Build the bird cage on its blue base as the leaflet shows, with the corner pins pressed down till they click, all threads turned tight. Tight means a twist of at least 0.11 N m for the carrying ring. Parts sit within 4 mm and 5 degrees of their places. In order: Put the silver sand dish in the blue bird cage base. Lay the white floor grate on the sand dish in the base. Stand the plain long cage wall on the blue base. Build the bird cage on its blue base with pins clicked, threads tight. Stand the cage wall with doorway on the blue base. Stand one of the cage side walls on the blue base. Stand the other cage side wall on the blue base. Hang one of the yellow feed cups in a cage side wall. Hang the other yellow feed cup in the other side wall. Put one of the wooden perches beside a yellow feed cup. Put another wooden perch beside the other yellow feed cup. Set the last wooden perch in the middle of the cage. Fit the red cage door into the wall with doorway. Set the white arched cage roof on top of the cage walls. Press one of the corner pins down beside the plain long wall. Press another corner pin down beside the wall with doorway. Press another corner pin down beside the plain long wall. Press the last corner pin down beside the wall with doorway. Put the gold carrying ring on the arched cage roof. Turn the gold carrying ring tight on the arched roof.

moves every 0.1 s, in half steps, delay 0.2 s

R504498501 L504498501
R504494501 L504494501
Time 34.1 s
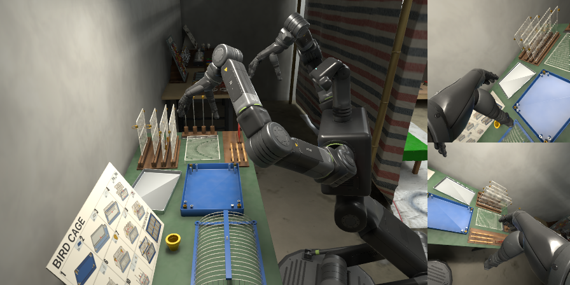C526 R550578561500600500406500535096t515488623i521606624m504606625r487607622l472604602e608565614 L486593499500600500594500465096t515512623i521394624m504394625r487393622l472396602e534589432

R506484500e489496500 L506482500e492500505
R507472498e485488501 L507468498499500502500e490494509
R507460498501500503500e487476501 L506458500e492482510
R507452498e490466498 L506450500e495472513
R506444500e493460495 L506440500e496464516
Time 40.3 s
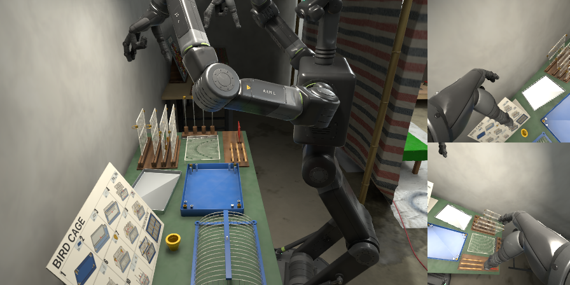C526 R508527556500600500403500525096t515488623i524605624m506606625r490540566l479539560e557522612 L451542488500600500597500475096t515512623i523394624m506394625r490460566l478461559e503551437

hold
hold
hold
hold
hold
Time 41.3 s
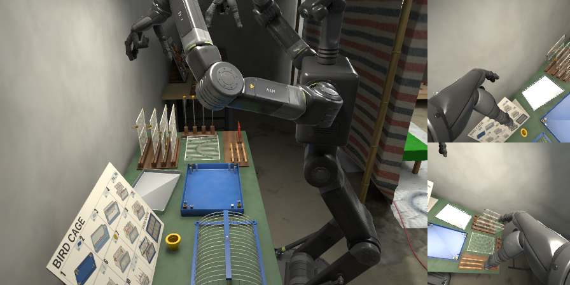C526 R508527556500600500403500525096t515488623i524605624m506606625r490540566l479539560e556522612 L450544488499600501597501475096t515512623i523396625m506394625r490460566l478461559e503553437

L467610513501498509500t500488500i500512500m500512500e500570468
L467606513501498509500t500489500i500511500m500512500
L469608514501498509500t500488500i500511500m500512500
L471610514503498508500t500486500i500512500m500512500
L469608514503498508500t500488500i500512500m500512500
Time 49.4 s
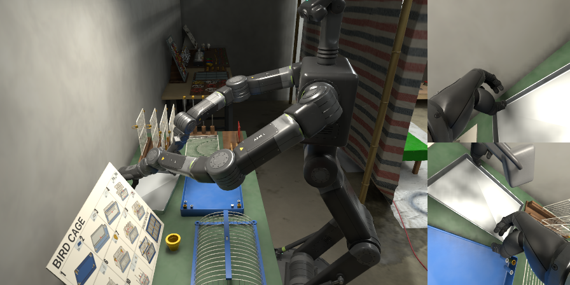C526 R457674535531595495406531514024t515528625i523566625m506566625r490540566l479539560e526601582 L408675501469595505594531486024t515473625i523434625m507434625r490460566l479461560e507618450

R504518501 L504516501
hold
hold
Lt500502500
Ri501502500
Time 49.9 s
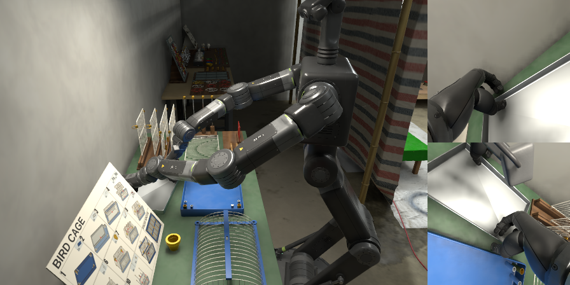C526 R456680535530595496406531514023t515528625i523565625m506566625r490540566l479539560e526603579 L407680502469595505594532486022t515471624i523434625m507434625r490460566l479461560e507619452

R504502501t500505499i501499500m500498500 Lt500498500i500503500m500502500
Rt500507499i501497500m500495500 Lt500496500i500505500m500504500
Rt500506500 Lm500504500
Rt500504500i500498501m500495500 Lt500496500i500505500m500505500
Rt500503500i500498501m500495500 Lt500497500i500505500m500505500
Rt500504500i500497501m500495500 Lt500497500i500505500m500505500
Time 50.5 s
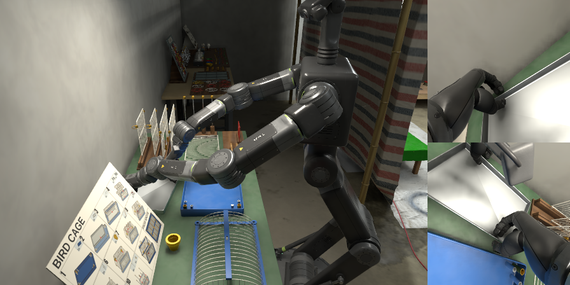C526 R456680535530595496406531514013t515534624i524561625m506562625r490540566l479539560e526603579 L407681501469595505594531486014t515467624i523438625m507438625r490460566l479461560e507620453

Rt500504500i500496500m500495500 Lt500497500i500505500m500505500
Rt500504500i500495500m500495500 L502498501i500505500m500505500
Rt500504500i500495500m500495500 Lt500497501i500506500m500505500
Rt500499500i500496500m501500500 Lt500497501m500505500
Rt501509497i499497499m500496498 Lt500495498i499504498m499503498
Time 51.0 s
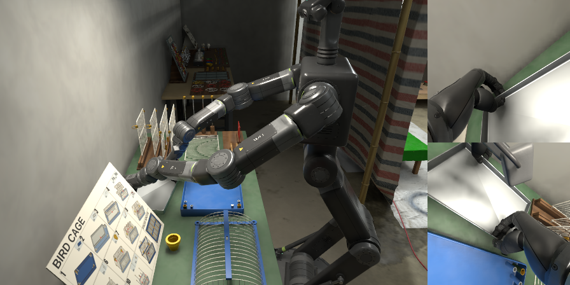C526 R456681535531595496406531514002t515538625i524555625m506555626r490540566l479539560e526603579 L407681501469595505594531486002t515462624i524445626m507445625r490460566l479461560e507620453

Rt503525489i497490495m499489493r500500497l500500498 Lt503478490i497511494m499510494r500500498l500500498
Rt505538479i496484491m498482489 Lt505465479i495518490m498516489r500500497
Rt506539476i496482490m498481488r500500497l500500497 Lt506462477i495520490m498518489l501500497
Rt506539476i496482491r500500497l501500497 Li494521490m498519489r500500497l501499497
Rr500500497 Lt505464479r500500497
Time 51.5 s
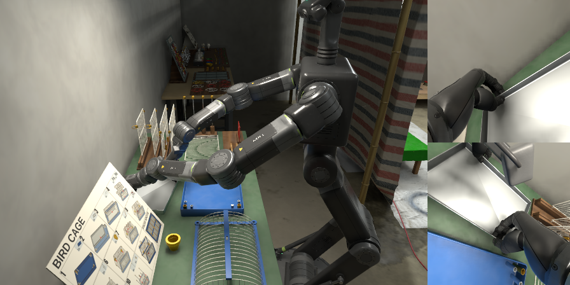C526 R456681535531595496406531514000t515540624i524553624m506553625r490540564l479539558e526603579 L407681501469595505594531486000t516459623i525448625m507447625r490460564l479461558e507620453

Rt506538477r500500497l501501498 Lm498519488r500500497l500500498
Rm498480488r500500497l500500498 Lr500500497l500500498
hold
Rr500501497l500500498 Lr500499497l500499498
hold
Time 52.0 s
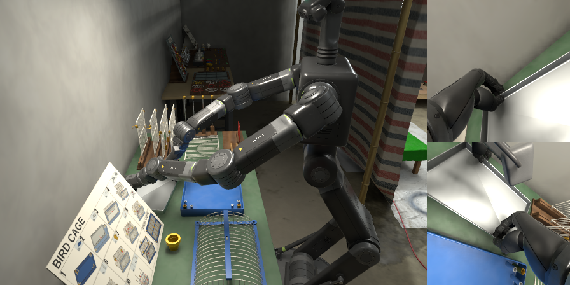C526 R456681535530595496406530514000t515541624i522553624m506554625r490540559l479540554e526603579 L407681501469595505594531486000t515459623i525448625m506447625r490460560l479460554e507620453

hold
Rr499501499l500501499 Li494521489r499499498l500499498
L504494501
hold
Rr500501499l500501499 L504496501r500498499
hold
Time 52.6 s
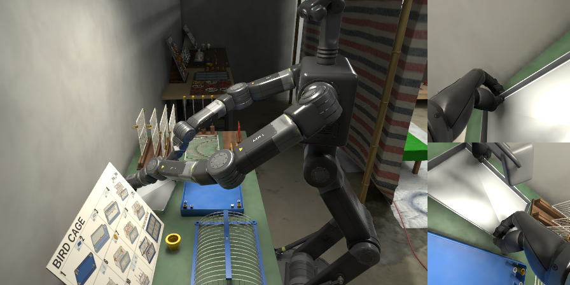C526 R456681535530595496406530514000t515541624i522553624m506554625r490542557l478541552e526603579 L407681501469595505594531486000t515459623i523448626m506447625r490458556l478459551e507620452

hold
R504486501 L504484501
R504472501 L504470501
R502450501 L504448501e489476479
R506436500 L506434500
R516432502 L516430502
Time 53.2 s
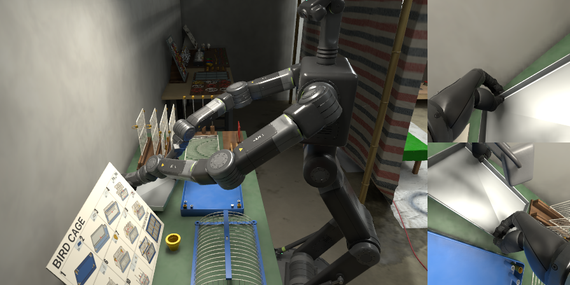C526 R456676535530595496406531514000t515541624i522553624m506554625r490542556l478542551e526601581 L407676501469595505594531487000t515459623i523448626m506447625r490457556l478458551e507618450

R530436501 L532436502
R544446502 L544444502
R555454502 L555454502
R561458502 L561460504
R557462503 L559462503
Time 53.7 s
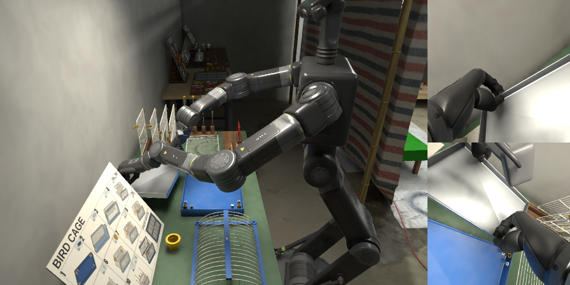C526 R464662535530595496406530514000t514541624i522553624m506554625r490542556l478542551e526593592 L415662501469595505594532486000t514459623i523448626m506447625r490457556l478458551e508614439

R538474502 L540472503
hold
hold
hold
hold
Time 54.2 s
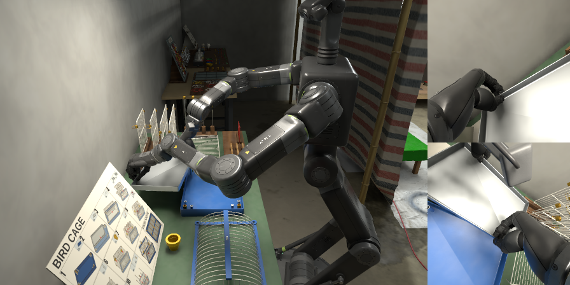C526 R471657535530595496406530514000t514541624i522553624m506554625r490542556l478542551e527590598 L422658501469595505594531487000t514459623i523448626m506447625r490457556l478458551e510614434

hold
Rt505538477i498484492r500501500
hold
hold
Ri500482491
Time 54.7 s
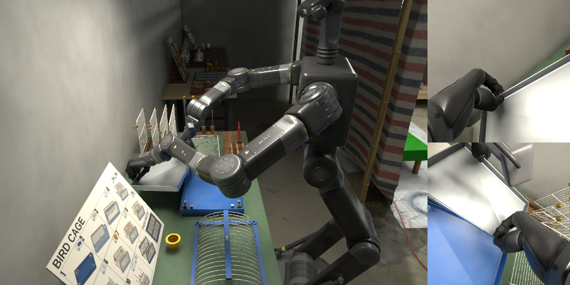C526 R471657535530595496406531514000t514541624i520553624m506554625r490543556l478542551e527590598 L422658502469595505594531486000t514459623i523448626m506447625r490457556l478458551e510614434

hold
hold
Rt505539477i496487494
hold
hold
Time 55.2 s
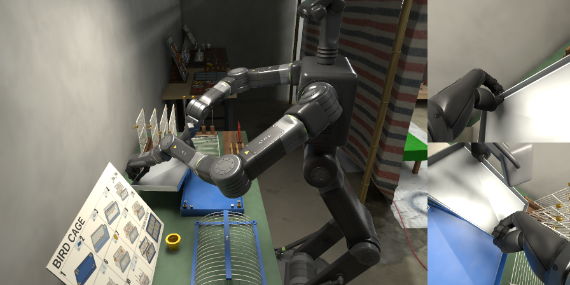C526 R471657535530595496406531515000t515540624i525552624m506553625r490543556l478542551e527590598 L422658502469595505594531486000t514459623i523448626m506447625r490457556l478458551e510614434

Ri497485493
hold
hold
R531496503500498500500t506539477i494489495 L534496500502498501500
R560496506502494501500 L567496498502494501500
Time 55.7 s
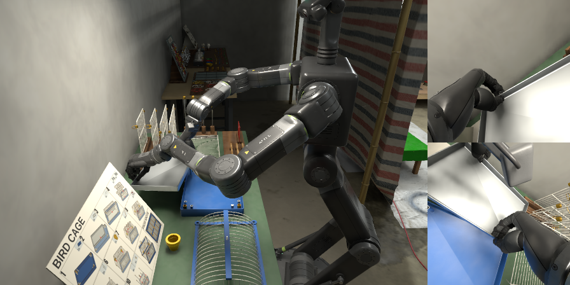C526 R471657535530595496406531515000t515540624i527552624m506553625r490543556l478542551e527590598 L422658501469595505594531486000t514459623i523448626m506447625r490457556l478458551e510614434

R579496507502492501500 L587496497501494503500
R579496507502492501500i497485493 L588494495501494503500
R576498508502494501500i498484492 L585498496504494501500e527510468
R574498507502494501500 L583500496504492501500e526510471
R576498508503494499500i496486493 L585500496502492501500e525510475
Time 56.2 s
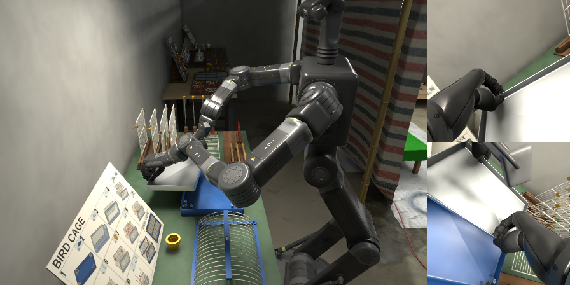C526 R488657536529596499405529510000t514540624i523552624m506553625r490543556l478542551e530590606 L440657500468594505594533491000t514459623i523448626m506447625r490457556l478458551e517617425

R576498508503494499500i498484493 L584498498502492501500
R576498508504494500500i499483492 L584496498502494501500
R576498508504494500500 L585498496502494501500
R574502507502494501500 L583502496502494501500
R569510505502494501500i497487494 L578512498502494501500t506465479i495522488e526516489
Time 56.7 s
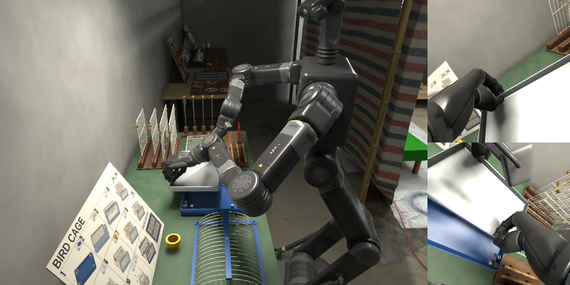C526 R506657538528596503404527505000t515540624i523552624m506553625r490543556l478542551e533590612 L461658499467594505594534498000t514459623i523448626m506447625r490457556l478458551e524621420

R550536504 L556534500502496501500e521518495
R527554502501498498500 L530552501e519520501
R510544502 L512544502e514516503
Le506506502
hold
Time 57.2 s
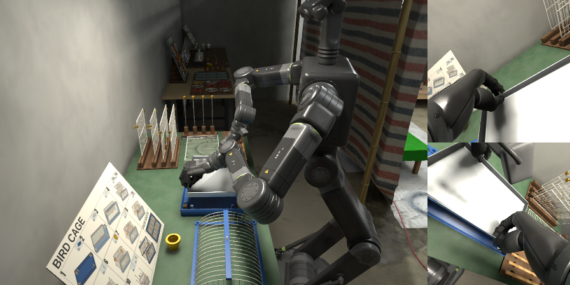C526 R516666539527596504404527503000t515540624i523552624m506553625r490543556l478542551e535595614 L472666498466594505594534501000t515459623i524448625m506447625r490457556l478458551e529625419

R502498501 L504498501
hold
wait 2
R499514502502500501500 L501514503501500503500
R499530504 L500530504
R499534504 L500536504502500501500
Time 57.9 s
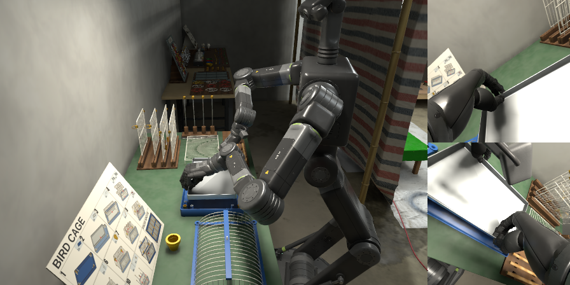C526 R516666539527596504404527503000t515540624i523552624m506553625r490543556l478542551e535596613 L472667498466594505594534501000t515459623i524448625m506447625r490457556l478458551e529625419

R501526503 L500526504
R501520503 L501520503
R502520501 L504518501
R502520501 L504518501
R502520501 L504518501
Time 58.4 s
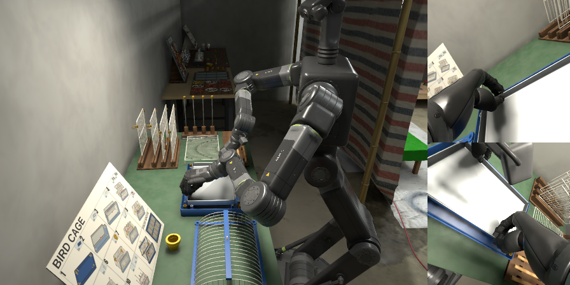C526 R516674539527596505404527503000t515540624i523552624m506553625r490543556l478542551e536600613 L472675499466594506594534502000t515459623i524448625m506447625r490457556l478458551e531628420

R502518501 L502520501
R502518501 L502518501e500504504
L502510501e497500503
R500504500
L499500502
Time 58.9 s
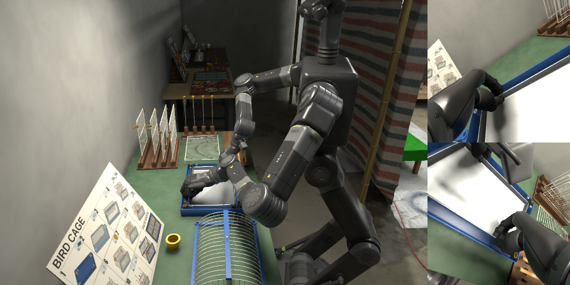C526 R516679539527596505404527503000t515540624i522552624m506553625r490543556l478542551e536602612 L472680499465594506594535501000t515459623i524448625m506448625r490457556l478458551e532629421

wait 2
R500498500t502522491i499493497m499490495 L499500502500500500500t502481492i497512495m500509495
Rt500499500i500499500m500499500 Lt500501500i500501500m500501500
Ri500501500m500501500 Li500499500m500499500
Rt500499500i500502500m500502500 Lt500501500i500498500m500498500
Rt500500499i500503500m500503500 Lt500501500i500498500m500497500
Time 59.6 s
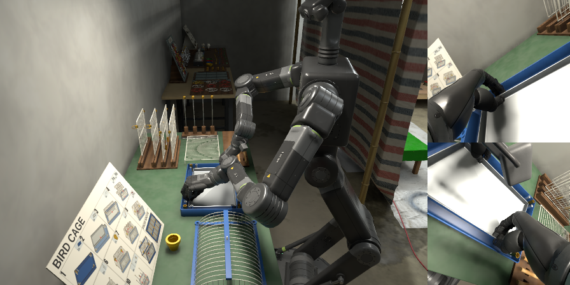C526 R516679539527596505404527503000t515538624i523553625m506553625r490543556l478542551e536603612 L472680499465593506594535502000t515462624i525448626m506448625r490457556l478458551e532630421

Rt500499499i500503500m500503500 Lt500502500i500497500m500496500
Rt501496499i500505500m500505500r500498503l500499503 Lt500506500i499493499m500492500r500502504l500501503
Rt501496500m500505500r500499503 Lt501507501i499494500m500490501
Ri501504500r500498506l501498506 Lt501508502m500488502r500502507l501502506
Rt500499501i501502501r500500504l500499503 Lt501508502m500487503r500500504l500501504
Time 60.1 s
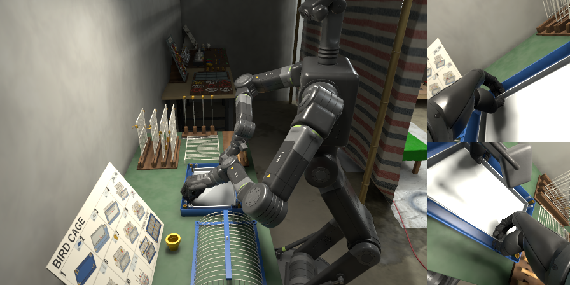C526 R516679539527596505404527503010t515533624i523558624m506559625r490542558l478541553e536602612 L473680499465594506594535501005t514464623i524441625m506446623r490459558l478459553e532630421

R499490502r500499503l500500503 L496486499t501509502m500487503r500500504l500500502
R499474502r500500502l500500502 L494466498m501486504r500500502l500500502
R499456502r500500502 L493434497t500505501m501487504r500500502
R500440500r500500502 L498406499t500497500m501495502r500500502e479470488
R502428501r500500502l501500501 L502384501t499495500m500504500l501500501e472462489
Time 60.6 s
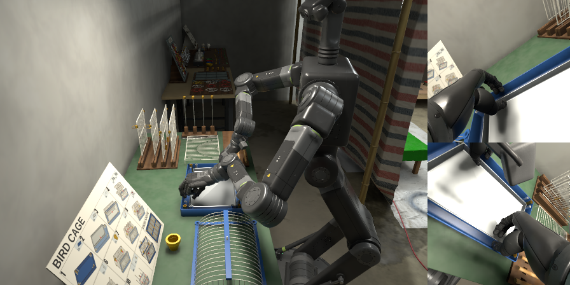C526 R516675539527596505404527503014t515532625i524560625m506561625r490541563l478540558e536600612 L472674499465594506594535502022t516473625i524439626m506432626r490459564l478461558e531628420

R504418501 L504376501m500507499r500501501l501500501e469462492
R504430501r500499501 L504400501m500507499r500501501e475470497
R502460501r500499501l500499501 L504444501m500504499l500500501
hold
hold
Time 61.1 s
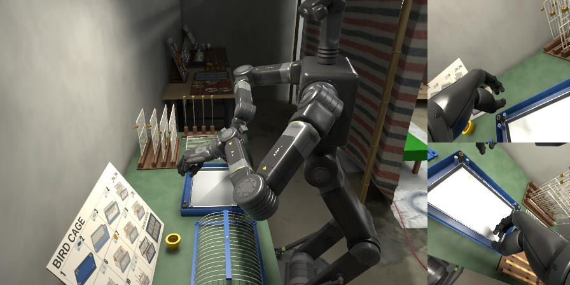C526 R516659539527596505404527503014t515532625i524560625m506561625r490540566l479540559e534591614 L472650499465594506594535501014t515468625i524439626m507439626r490460566l479461559e525620418

hold
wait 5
L502500501
hold
hold
hold
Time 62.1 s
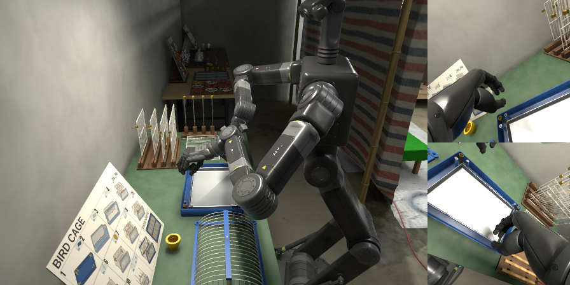C526 R516659539527596505404527503014t515532625i524560625m506561625r490540566l478539560e534591614 L472651499465594506594535501014t515468625i524439626m506439625r490460566l479461560e525620418

Lt500501500i500498500
Lt500510501i499487502m499507494
Lt500526502i499471502m499518476
Lt500537499i496463499m499516461
Lt501534497i493469496m501507461
Lm501501477
Lt500510498i495493498m501501490
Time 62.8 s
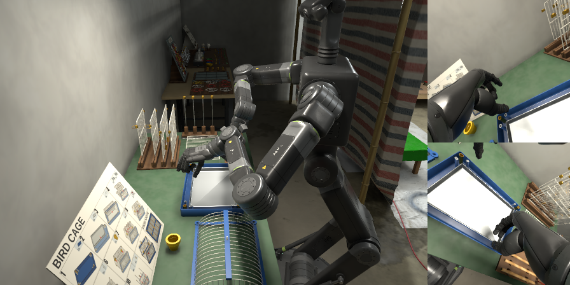C526 R516659539527596505404527503014t515532625i524560625m506561625r490540566l478539560e534591614 L472651499465594506594535502050t515497626i521406627m505457593r490460566l479461560e525620418

Lm500500495
hold
B499496500
Lm500500499 B497486500
B494472501
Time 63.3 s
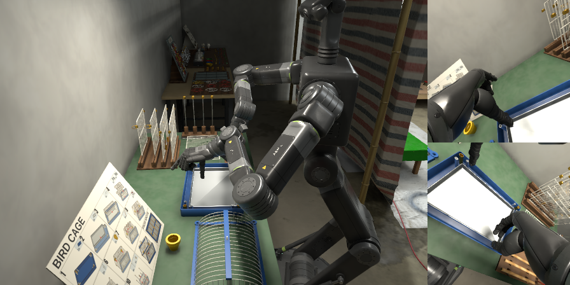C526 R516659539527596505404527503014t515532625i524560625m506561625r490540566l478539560e535591614 L472651499465594506594535502071t515512623i515396624m506456575r490460566l479461560e525620419

B491460501
B489450501
B488445500
B488445501
B490451501
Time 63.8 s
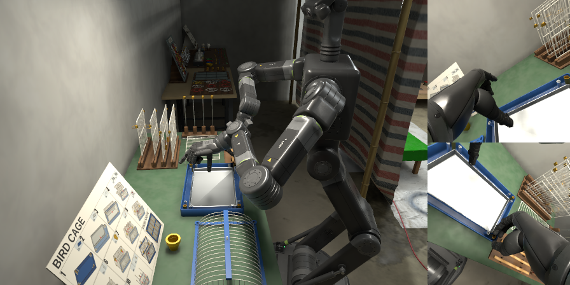C526 R525659557527596505404527503014t515532625i524560625m506561625r490540566l478539560e545591636 L481650517465594506594535502071t515512623i515396624m506456574r490460566l479461560e535621440

B492460501
B494471500
B497486500
hold
hold
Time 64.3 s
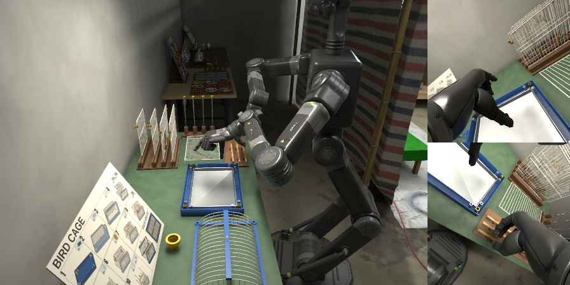C526 R535659578527596505404527502014t515532625i524560625m506561625r490540566l478539560e553591652 L491650538465594505594535502071t515512623i515396624m506456574r490460566l479461560e545620456

hold
R502498505
hold
hold
hold
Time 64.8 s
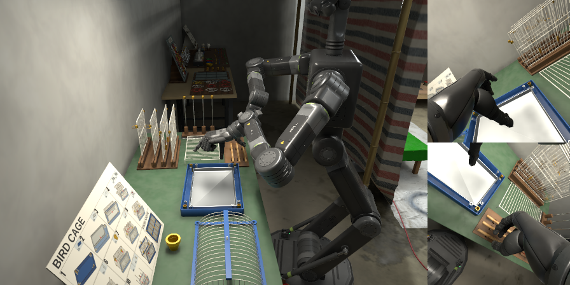C526 R534659577527596505404527502014t515532625i524560625m506561625r490540566l478539560e553591652 L491651536465594506594535502071t515512623i515396624m506456574r490460566l479461560e544621456

hold
hold
hold
hold
hold
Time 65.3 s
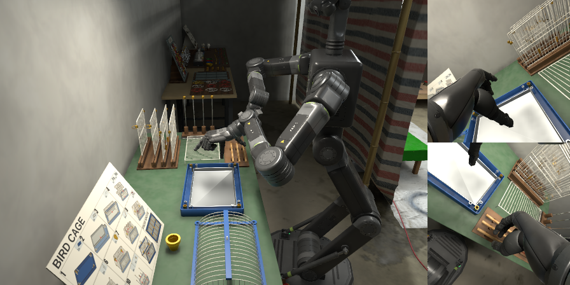C526 R534659577527596505404527502014t515532625i524560625m506561625r490540566l478539560e553591652 L491651536465594506594535502071t515512623i515396624m506456574r490460566l479461560e544620456

hold
hold
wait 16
R502452501
R502406501
R502376501
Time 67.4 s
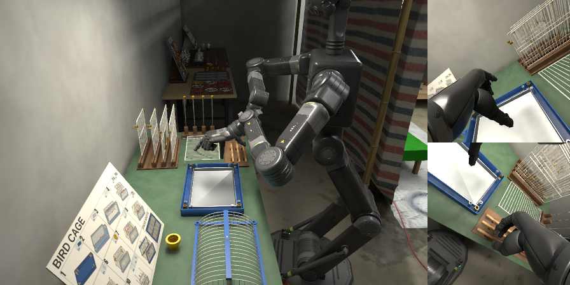C526 R535657577527596505404527503014t515532625i524560625m506561625r490540566l478539560e553590652 L491651536465594506594535502071t515512623i515396624m506456574r490460566l479461560e544621456

R504378501
R504378501
R502378501
R502378501
R502378501
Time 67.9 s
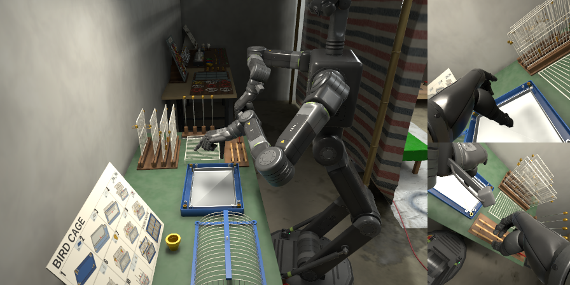C526 R534627577527596505404527502013t515532625i524560625m506561625r490540566l478539560e552572653 L491651536465594506594535502071t515512623i515396624m506456574r490460566l479461560e544620456

R504378501
R502384501
R504424501
R502466501
hold
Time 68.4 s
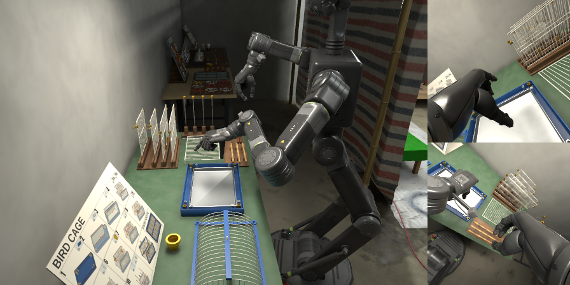C526 R535600577527596505404527502013t515532625i524560625m506561625r490540566l478539560e554557652 L491651536465594506594535502071t515512623i515396624m506456574r490460566l479461560e544620456

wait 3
R504500501
hold
R503500503
hold
hold
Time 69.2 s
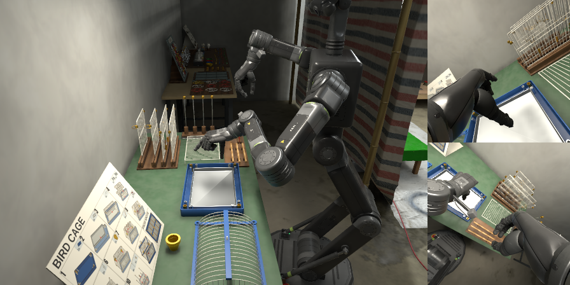C526 R535599577527596505404527502013t515532625i524560625m506561625r490540566l478539560e554557652 L491651536465594506594535502071t515512623i515396624m506456574r490460566l479461560e544620456

hold
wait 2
R506500500497500497500
R513502499490502492500
R519504495484504487500
R526506495479504481500e510518523
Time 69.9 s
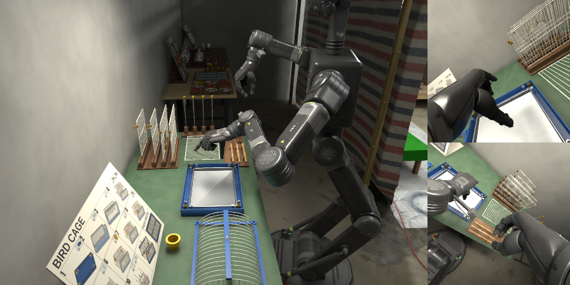C526 R535600576529596502404529502013t515532625i524560625m506561625r490540566l478539560e554558653 L491651536465594506594535502071t515512623i515396624m506456574r490460566l479461560e544620456

R533506491473506477500e514522529
R539502489468508473500e518530537
R546496488461512468500e522538538
R548490486455514461500e528546545
R551480485450518457500e533550547
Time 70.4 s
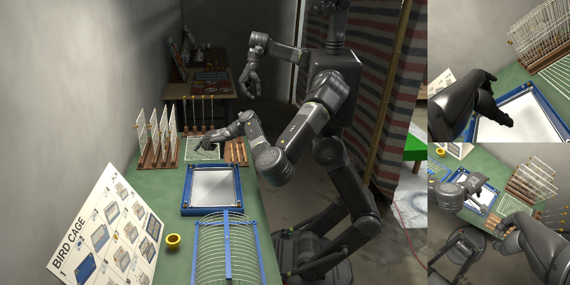C526 R544600573548585478413548498013t515532625i524560625m506561625r490540566l478539560e558564660 L491651536465594506594535502071t515512623i515396624m506456574r490460566l479461560e544621456

R549466485446522451500e538550551
R546452488443526448500e548550553
R539440494440528445500e556552554
R532424502436534439500e565554553
R516414513435538436500e575556555
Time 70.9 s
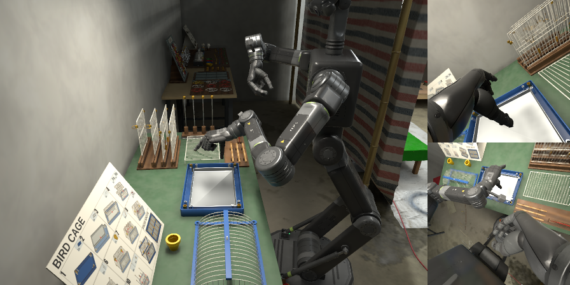C526 R556590568565540436437576483013t515532625i524560625m506561625r490540566l478539560e569576673 L491651537465594506594535502071t515512623i515396624m506456574r490460566l479461560e544620456

R499404525434542432500e584550554
R482400542432546426500e593542549
R458402559433552423500e597536544
R422406579432558416500e593530536
R368412610425566405500e582524527
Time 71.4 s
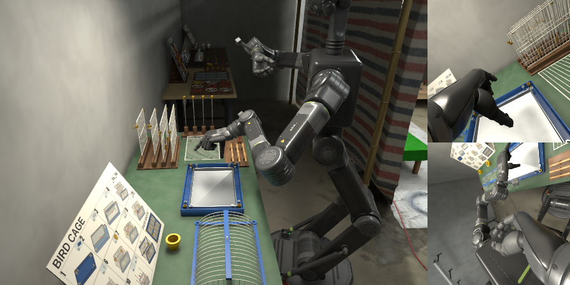C526 R553564574536463414474584453013t515532625i524560625m506561625r490540566l478539560e589587685 L491651537465594506594535502071t515512623i515396624m506456574r490460566l479461560e544620456

R312430653417572393500e561522515
R283464695408576387500e548520510
R300500708409572398500e533520504
R348520671424566425500e515520499
R403524595452554453500e490522492
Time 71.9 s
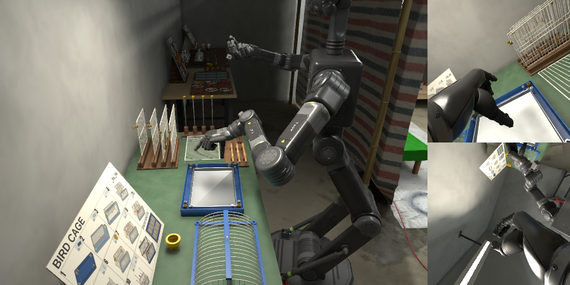C526 R507549615441427466493546412013t515532625i524560625m506561625r490540566l478539560e604592689 L491650537465594505594535502071t515512623i515396624m506456574r490460566l479461560e544620456

R440528522482544469500e469526486
R460540480502532468500e460524482
R469562475503522454500e465520484
R474574511478518434500e482512491
R481580561444520418500e504500501
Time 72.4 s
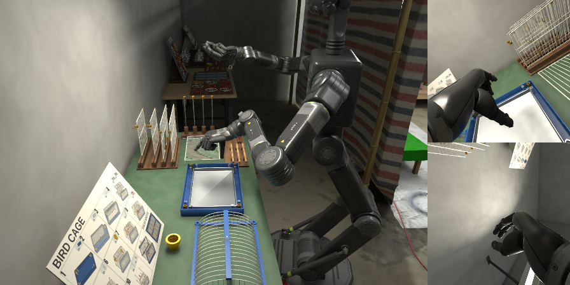C526 R489560626414450505474535410013t515532625i524560625m506561625r490540566l478539560e599597687 L491651537465594505594535502071t515512623i515396624m506456574r490460566l479461560e544620456

R492574591421524416500e517496506
R506564595414528422500
R519554578416528429500
R527546562418528434500
R534540550423528438500
